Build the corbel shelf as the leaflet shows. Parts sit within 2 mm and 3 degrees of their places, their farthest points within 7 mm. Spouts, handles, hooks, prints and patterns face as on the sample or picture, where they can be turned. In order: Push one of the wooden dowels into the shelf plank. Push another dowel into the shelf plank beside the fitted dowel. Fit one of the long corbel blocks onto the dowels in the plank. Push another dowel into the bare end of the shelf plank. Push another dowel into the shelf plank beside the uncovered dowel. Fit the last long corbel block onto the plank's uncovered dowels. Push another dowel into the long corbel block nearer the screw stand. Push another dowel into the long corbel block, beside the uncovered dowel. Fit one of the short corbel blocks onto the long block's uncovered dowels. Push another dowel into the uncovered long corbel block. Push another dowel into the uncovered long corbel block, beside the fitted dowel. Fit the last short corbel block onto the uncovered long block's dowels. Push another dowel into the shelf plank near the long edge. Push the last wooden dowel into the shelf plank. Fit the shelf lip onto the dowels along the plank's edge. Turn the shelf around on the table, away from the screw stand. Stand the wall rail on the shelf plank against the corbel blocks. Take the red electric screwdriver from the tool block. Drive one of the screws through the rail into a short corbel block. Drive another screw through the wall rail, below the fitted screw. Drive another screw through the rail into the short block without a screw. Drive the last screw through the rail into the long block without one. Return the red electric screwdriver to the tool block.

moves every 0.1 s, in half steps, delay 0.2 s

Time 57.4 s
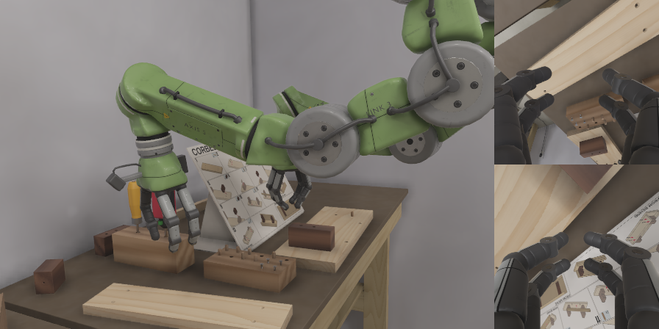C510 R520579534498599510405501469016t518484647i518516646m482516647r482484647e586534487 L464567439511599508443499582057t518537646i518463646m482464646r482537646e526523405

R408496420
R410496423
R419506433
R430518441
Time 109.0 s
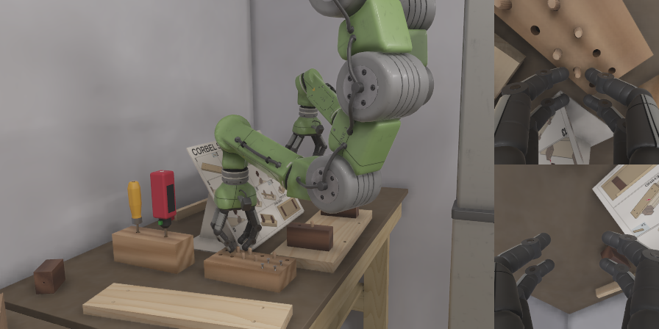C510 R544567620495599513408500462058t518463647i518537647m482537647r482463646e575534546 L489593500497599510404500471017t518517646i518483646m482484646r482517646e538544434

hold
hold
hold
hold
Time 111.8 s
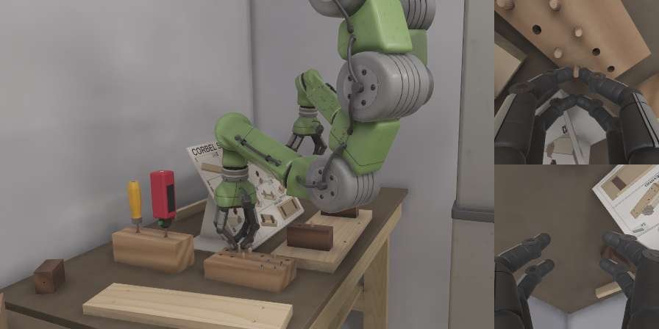C510 R544567620495599513408500462058t518463647i518537647m482537647r482463646e575534546 L489591500497599510404500471003t518508647i518490647m482494646r482506646e538544434

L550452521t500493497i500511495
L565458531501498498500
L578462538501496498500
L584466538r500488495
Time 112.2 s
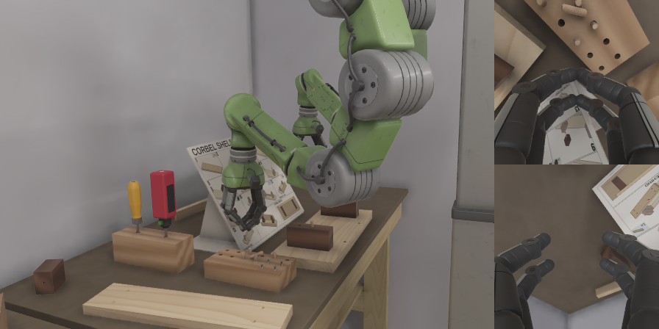C510 R544567620495599513408500462058t518463647i518537647m482537647r482463646e575534546 L495581503497599510404500470000t518506645i518494645m482494646r482506646e538542435

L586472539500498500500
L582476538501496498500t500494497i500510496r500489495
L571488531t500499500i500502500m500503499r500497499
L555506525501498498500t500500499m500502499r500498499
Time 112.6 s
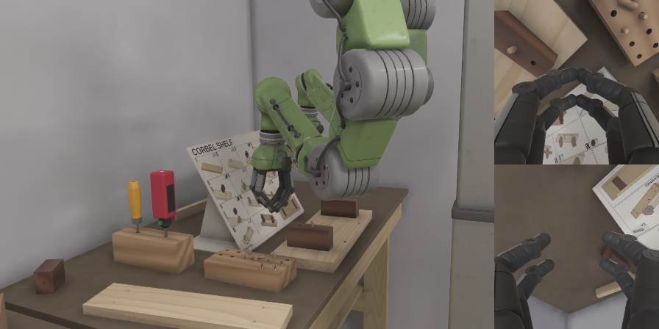C510 R544567620495599513408500462058t518463647i518537647m482537647r482463646e575534546 L513574512496599510405499468000t518505645i518494645m482494646r482506646e538540438

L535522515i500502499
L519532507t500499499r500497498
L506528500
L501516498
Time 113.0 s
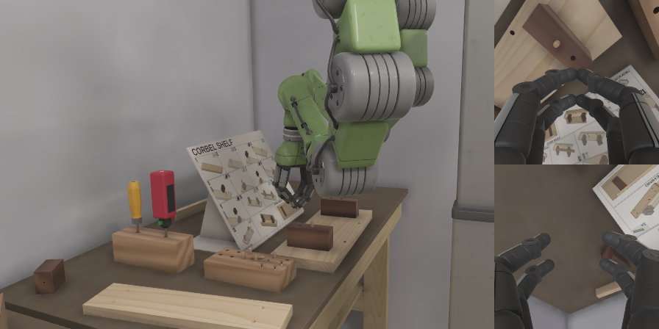C510 R544567620495599513408500462058t518463647i518537647m482537647r482463646e575534546 L524574518496599509406500466000t518507646i518493646m482493646r482506646e539541441

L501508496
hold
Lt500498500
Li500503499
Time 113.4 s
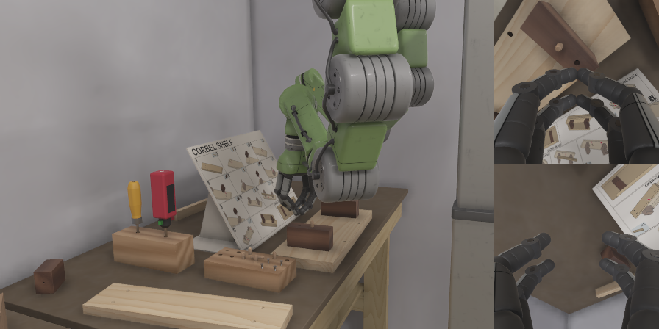C510 R544567620495599513408500462058t518463647i518537647m482537647r482463646e575534546 L526579518497599510406500466000t518507646i518494645m482494646r482507646e539543440

Lt500497499
L495498490500498500500t500499499i500501499m500501499r500499499
L491498479500496500500t500504500i500496500m500495500r500505500
L480500462500492500500t500509501i500491501m500490501r500510501
L468500445500490500500t500509501i500491501m500490501r500510501
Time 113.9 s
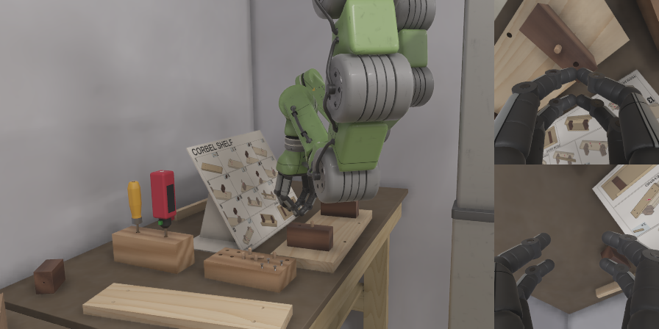C510 R544567620495599513408500462058t518463647i518537647m482537647r482463646e575534546 L525579517497599510406500466000t518507646i518493646m482493646r482507646e539543440

L456500423500486500500
L448500412499482502500
L449508414499482502500r500501500
L456520425499486502500
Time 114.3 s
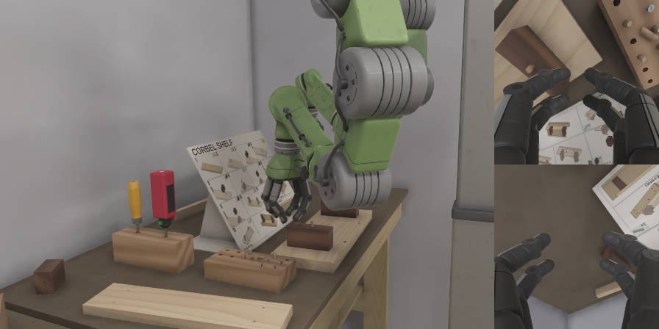C510 R544567620495599513408500462058t518463647i518537647m482537647r482463646e575534546 L517579504496599510410501457016t518516647i518485646m482484647r482517647e541543431

L468532443499488502500r500499500
L479536464499492502500m500501500
L490532481
L497522492
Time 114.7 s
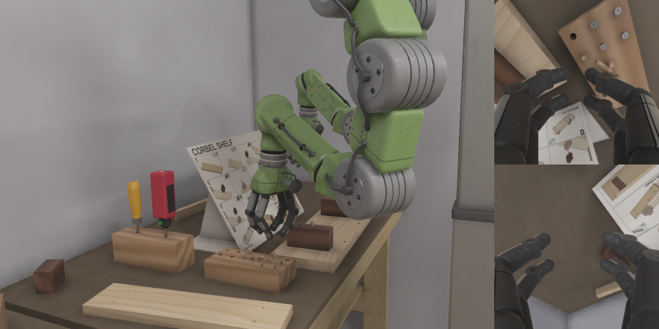C510 R544567620495599513408500462058t518463647i518537647m482537647r482463646e575534546 L509584490495599509414501448017t518516647i518484646m482483647r482517647e546543420

L501512496
hold
L501500498
hold
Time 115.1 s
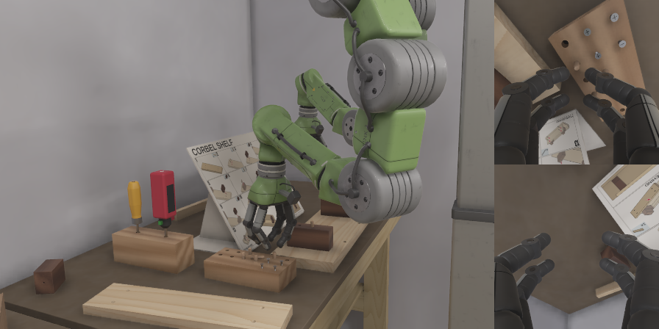C510 R544567620495599513408500462058t518463647i518537647m482537647r482463646e575534546 L508588489495599509415500448017t518516647i518484646m482484647r482516647e548544418

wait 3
L503498499
hold
L501498498
hold
hold
L501504498
L501510498
L501516498
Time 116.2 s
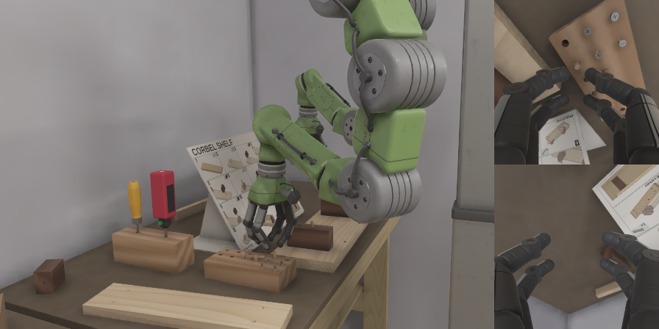C510 R544567620495599513408500462058t518463647i518537647m482537647r482463646e575534546 L508588489494599509415500448017t518516647i518484646m482484647r482516647e548544418

L501520498
L501518498
L501512498
hold
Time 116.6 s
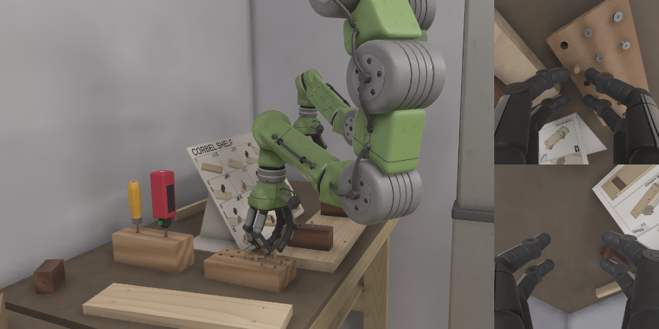C510 R544567620495599513408500462058t518463647i518537647m482537647r482463646e575534546 L508592489494599509415500448017t518516647i518484646m482484647r482516647e548545417

hold
hold
hold
hold
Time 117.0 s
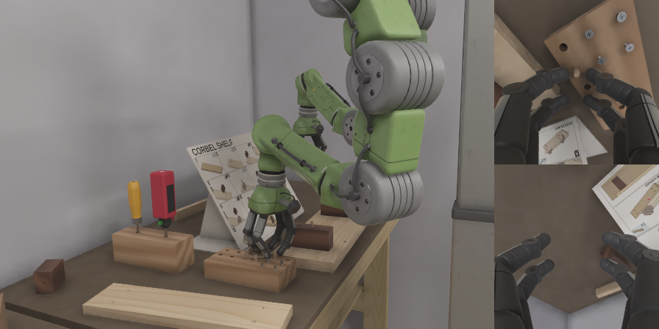C510 R544567620495599513408500462058t518463647i518537647m482537647r482463646e575534546 L508593489494599509415500448017t518516647i518484646m482484647r482516647e548545417

hold
hold
hold
hold
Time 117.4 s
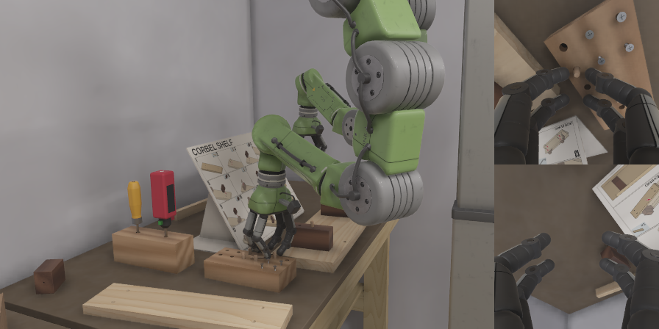C510 R544567620495599513408500462058t518463647i518537647m482537647r482463646e575534546 L508593489494599509415500448017t518516647i518484646m482484647r482516647e548545417

hold
Lt501501500
hold
hold
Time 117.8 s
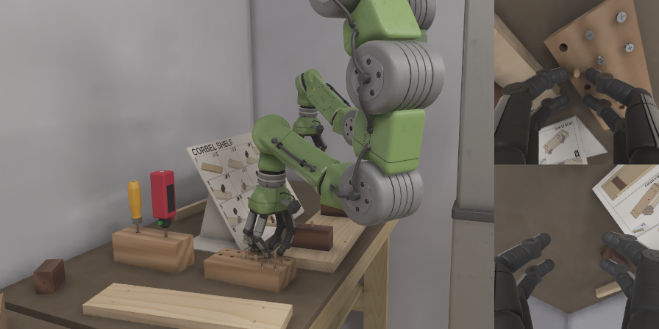C510 R544567620495599513408500462058t518463647i518537647m482537647r482463646e575534546 L508593489494599509415500448017t518516647i518484646m482484647r482516647e548545417

hold
hold
Lt499500500i500499500
hold
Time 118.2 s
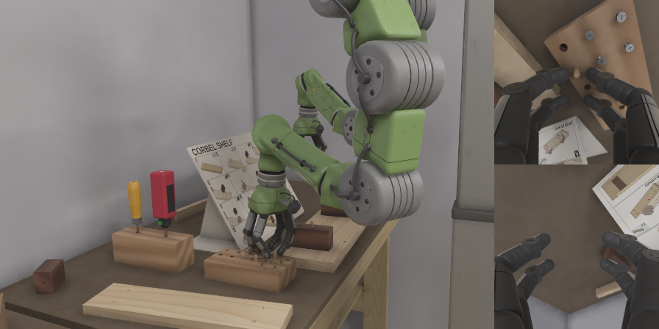C510 R544567620495599513408500462058t518463647i518537647m482537647r482463646e575534546 L508593489494599509415500448017t519517647i518484646m482484647r482516647e548545417

hold
hold
L501500498
hold
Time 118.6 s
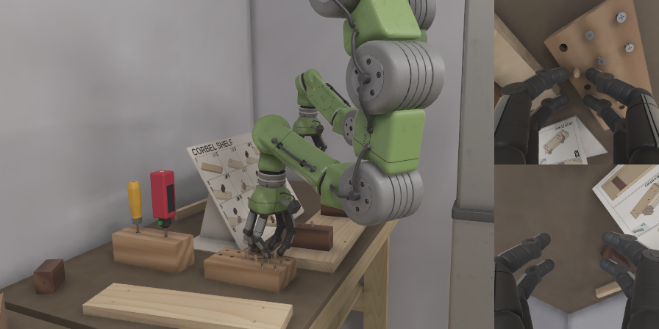C510 R544567620495599513408500462058t518463647i518537647m482537647r482463646e575534546 L508593489494599509415500448018t518517647i518483646m482484647r482516647e548545417

Lt500497500i500503500m500504500r500497500
Lt500495500i500504500m500505500r500495500
Lm500505500
Lt500495500i500504500m500506500r500495500
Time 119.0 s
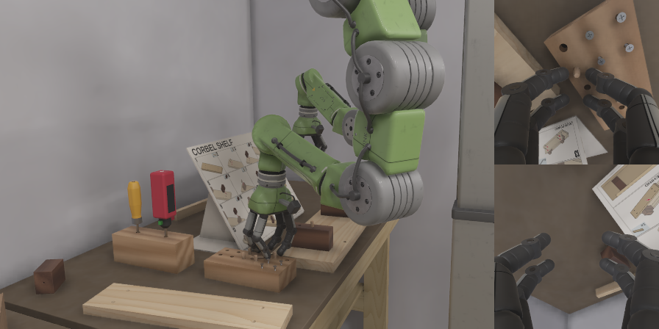C510 R544567620495599513408500462058t518463647i518537647m482537647r482463646e575534546 L508593489494599509415500448017t518517647i518483646m482484647r482516647e548545417

Lt500495500i500504500m500506500r500495500
Lt500495500i500504500m500506500r500495500
Lt500495500i500505500m500505500r500495500
Lt500499499i500502499m500502499r500499499
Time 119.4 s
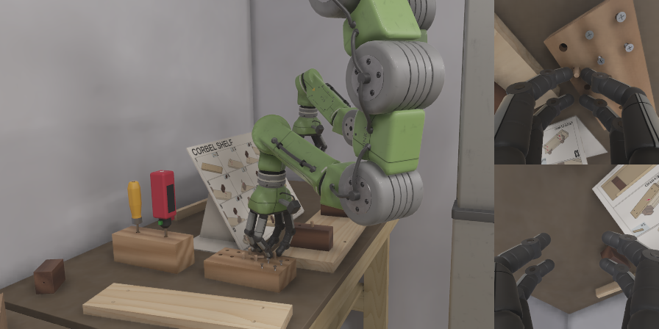C510 R544567620495599513408500462058t518463647i518537647m482537647r482463646e575534546 L508593489494599509415500448007t518511647i518488646m482491647r482510647e548545417

Lt500496498i500507497m500506497r500494497
Lt500492496i500512495m500511494r500490495
Lt500490496i500514494m500513494r500487494
Lm500512494
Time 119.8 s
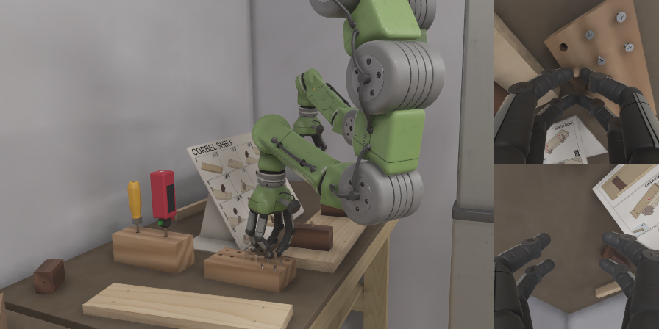C510 R544567620495599513408500462058t518463647i518537647m482537647r482463646e575534546 L508593489494599509415500448005t518509647i518489647m482494647r482508646e548545417

Lm500512494
L501496498
L501490498
L503478499
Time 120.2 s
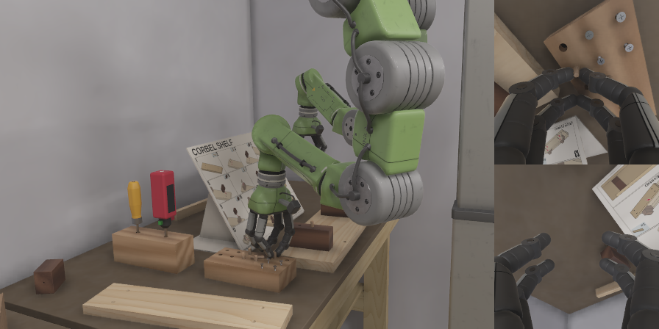C510 R544567620495599513408500462058t518463647i518537647m482537647r482463646e575534546 L508593489494599509415500448003t518509647i518490646m482495646r482507646e548545417

L504466501500498500500
L508456512
L516452525
L526452540501498498500
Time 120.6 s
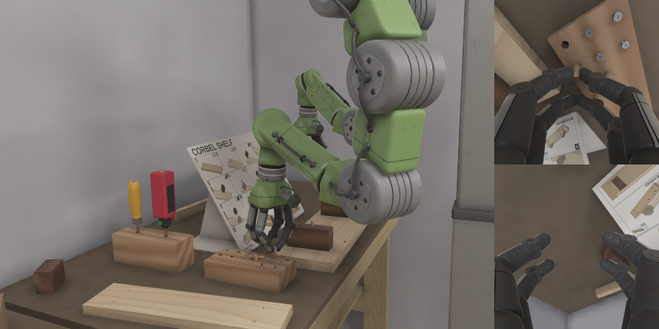C510 R544567620495599513408500462058t518463647i518537647m482537647r482463646e575534546 L508589489494599509415500447003t518509647i518490646m482495646r482507646e548544418

L533456553501496498500
L540460564500496500500
L544466570500496500500
L543472568
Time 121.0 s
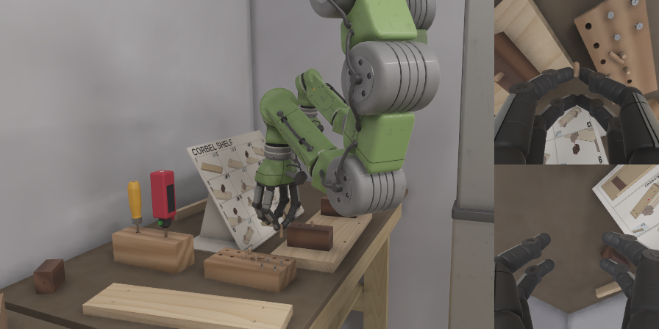C510 R544567620495599513408500462058t518463647i518537647m482537647r482463646e575534546 L513579498495599509416500446003t518509647i518490646m482495646r482507646e543543425

L539480562501498498500
L532498546501498498500
L522512532502498501500
L511522517502498501500
